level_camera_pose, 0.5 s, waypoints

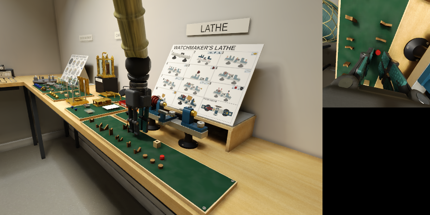R -76 272 635, 0 100 0, 72 0 69, 25. Base. Camera 305, 1 29 96, 100 -3 0
R481568409500600500572500569025 B500500500

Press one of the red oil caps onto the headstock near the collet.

R481571409500600500573500569025 B500500501
